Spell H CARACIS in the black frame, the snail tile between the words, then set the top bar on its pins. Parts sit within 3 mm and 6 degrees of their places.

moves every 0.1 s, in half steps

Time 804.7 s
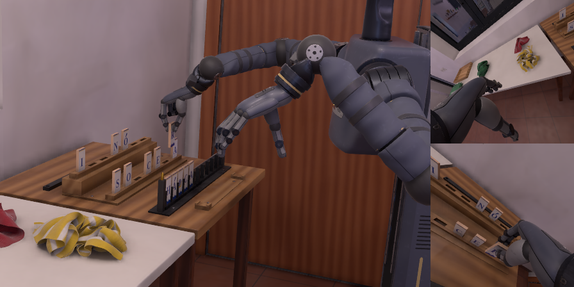C514 R477619783497600501407497536003t515537624i523555626m506556625r490540559l479540553e560564829 L521582588500600500600500501096t515512623i521394624m504394625r487393622l472396602e602585564

R543472417e471490485
R545486414i498490496r499501498l500501499e461496478
R548496411
R547506412
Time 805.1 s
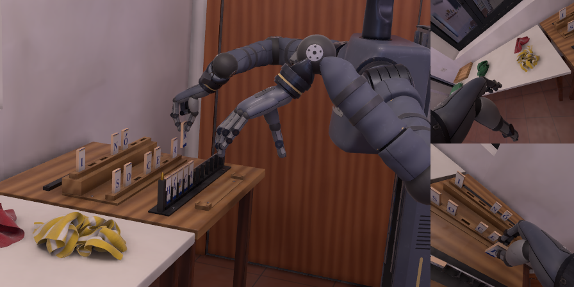C514 R486615764497600501407497536003t515537624i524554626m506556625r490542556l478541552e552563825 L521582588500600500600500501096t515512623i521394624m504394625r487393622l472396602e602585564

R544514416r500502499l500501499
R539526429
R530534447
R516534472
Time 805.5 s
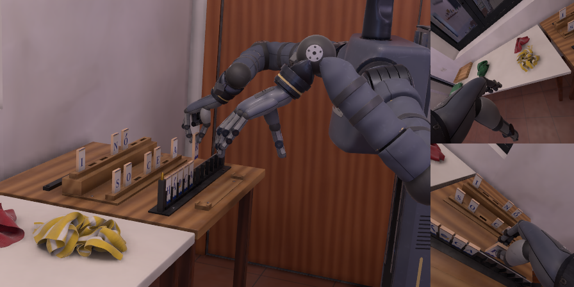C514 R494619750497600501407497536003t515537624i524554626m506556625r490543556l478542551e543567817 L521583588500600500600500501096t515512623i521394624m504394625r487393622l472396602e602585564

R504528491
R500518500
R500508500
R500504500
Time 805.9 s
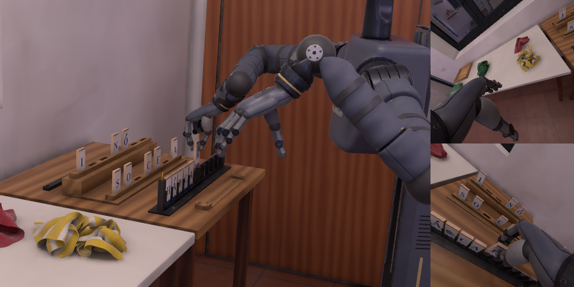C514 R495624748497600501407497536003t515537624i524554626m506556625r490543556l478542551e542569816 L521582588500600500600500501096t515512623i521394624m504394625r487393622l472396602e602585564

hold
hold
hold
R500502497497504500500
R498504496496510502500
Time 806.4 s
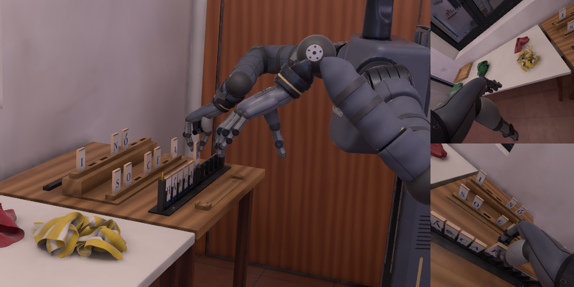C514 R495625748497600500407497537003t515537624i524554626m506556625r490543556l478542551e542569816 L521582588500600500600500501096t515512623i521394624m504394625r487393622l472396602e602585564

R500506497498508503500
R500508500
R500514503
R499516502
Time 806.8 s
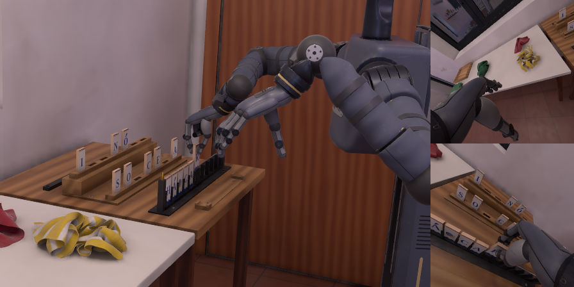C514 R495626747496600499408496540003t515537624i524554626m506556625r490543556l478542551e541571816 L521582588500600500600500501096t515512623i521394624m504394625r487393622l472396602e602585564

R500510500
hold
hold
R500518500
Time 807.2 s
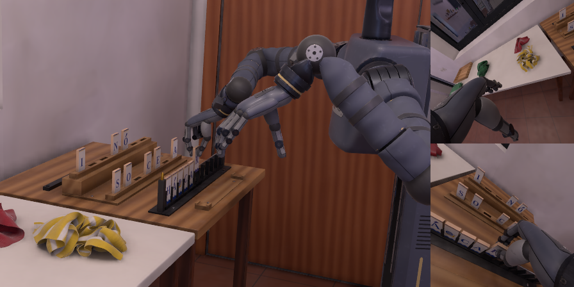C514 R495628747496600499409496540003t515537624i524554626m506556625r490543556l478542551e541571815 L521582588500600500600500501096t515512623i521394624m504394625r487393622l472396602e602585564

R500536500t502513495i498493497m500495497
R502540501t501504499i500497499m500498499
R500534500t500499500i500501500m500501500
R500522500t500498500i500502500m500502500
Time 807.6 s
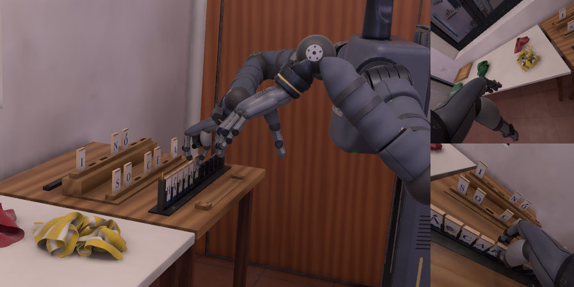C514 R495636748496600500408496540005t515536624i524555626m506556625r490543556l478542551e542575815 L521582588500600500600500501096t515512623i521394624m504394625r487393622l472396602e602585564

Rt500497500i500503500m500503500
R500500500t500496500i500504500m500504500
R500496500t500494500i500509500m500507500r500498504l500498504
R500476500r500499503l500499503
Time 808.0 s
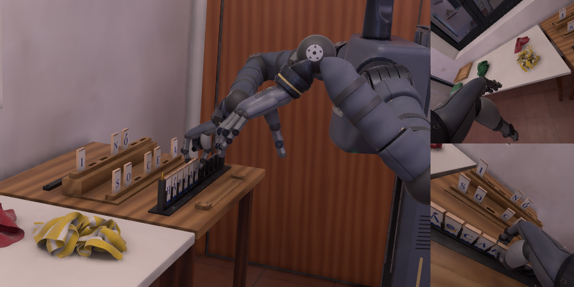C514 R495637747496600499408496540015t514531624i524561626m506562625r490543557l478541552e542575815 L521582588500600500600500501096t515512623i521394624m504394625r487393622l472396602e602585564

R499454504r500498507l501498505
R492438527r500499504l501500503
R484434553r500500504l500500503
R478446581r500500502l500500502
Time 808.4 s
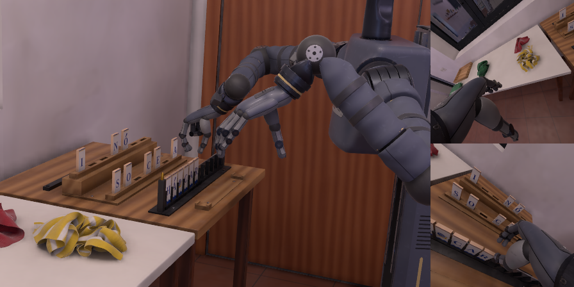C514 R494627751496600500409496540022t514529624i524566626m506565625r490541562l478540556e546569819 L521583588500600500600500501096t515512623i521394624m504394625r487393622l472396602e602585564

R473464598500498497500r500500502
R470480605r500500502l501500501
R469490607500496500500r500500502l501500501
R469498607r500499501
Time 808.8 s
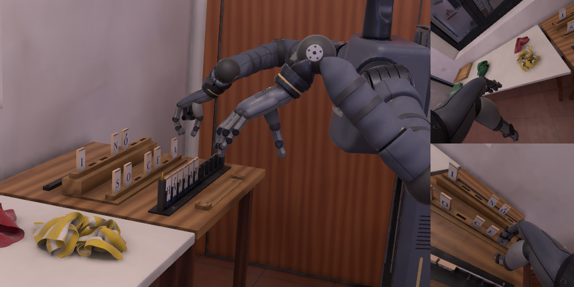C514 R487620775497600499408498539022t514528624i524566626m506565625r490541565l479540558e561564830 L521582588500600500600500501096t515512623i521394624m504394625r487393622l472396602e602585564

R469504607503498500500l500499501
R469510607503498500500
R470518605
R475528589500498500500
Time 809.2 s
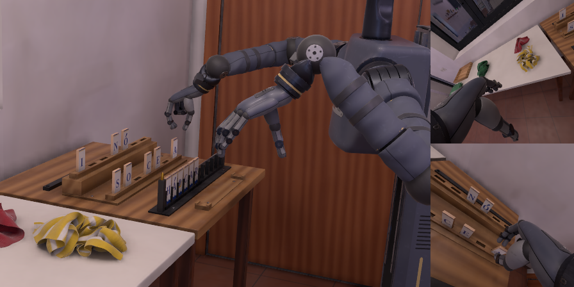C514 R480622798498600500407498537022t514528624i524566626m506565625r490540566l478539559e571563834 L521582588500600500600500501096t515512623i521394624m504394625r487393622l472396602e602585564

R481534568
R489532537502498501500
R496526512e496498499
R500518500
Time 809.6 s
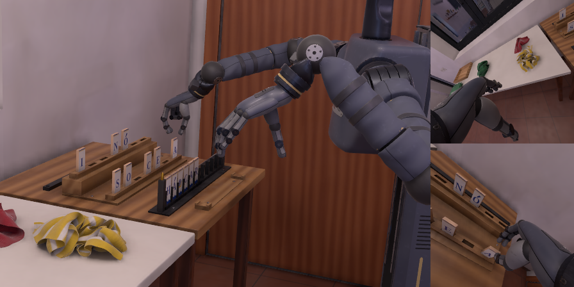C514 R478629807498600501407498536022t514528624i524566626m506565625r490540566l478539559e573563834 L521582588500600500600500501096t515512623i521394624m504394625r487393622l472396602e602585564

R501508498
R501506498
R500502500
hold
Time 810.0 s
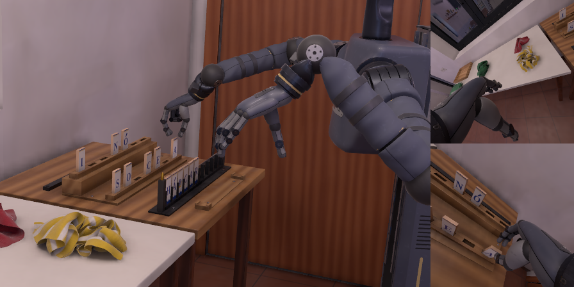C514 R478630807497600501407497536022t514528624i524566626m506565625r490540566l478539559e572563834 L521582588500600500600500501096t515512623i521394624m504394625r487393622l472396602e602585564

hold
R500518500t501505500i500494499m500496500
R500536500
R500542500i500494500m500496500
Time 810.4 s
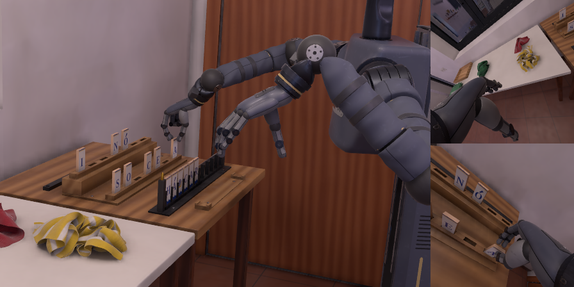C514 R478635807498600501407497536014t515532624i524561625m506562625r490540566l478539559e572564834 L521582588500600500600500501096t515512623i521394624m504394625r487393622l472396602e602585564

R500534500t500504500i500496500m500496500
R500520500t500504500i500496500m500496500
R501508498t500504500i500495500m500496500
Rt500504500i500495500m500496500
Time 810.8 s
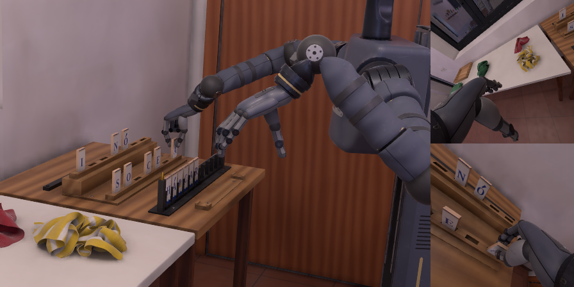C514 R478638807497600501407497536006t515536625i524556626m506557625r490540566l478539559e571566833 L521582588500600500600500501096t515512623i521394624m504394625r487393622l472396602e602585564

Rt500499500i500501500m500495500
Rt500504498i499498499m500499499
R500498500t501512496i499495498m500497498r500500498l500501498
R500480500t502518494i498492497m499495497r500500497l501500497
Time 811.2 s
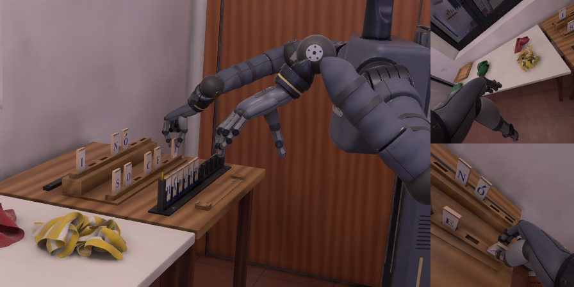C514 R478638807498600501407497536005t515536624i524556625m506556625r490540565l478539559e571566833 L521582588500600500600500501096t515512623i521394624m504394625r487393622l472396602e602585564

R501456498t502517494i498491497m499493497r500500497l501501497
R507430485r500500497l501501498
R514414468r500500497l501501498
R523420447r500500497l500500498
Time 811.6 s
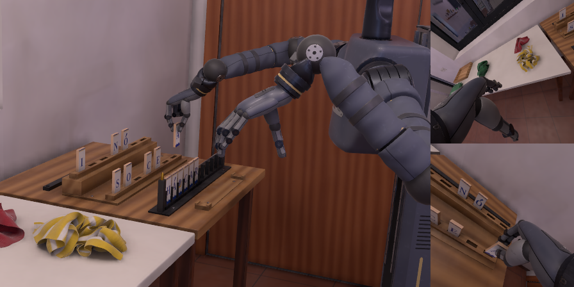C514 R480623802497600501407497536003t515538624i523555626m506556625r490540561l479540555e573563834 L521582588500600500600500501096t515512623i521394624m504394625r487393622l472396602e602585564

R530436427r500500497l500500498
R535452414
R539466406m500493496r500501497l500501498
R541482403e458492486
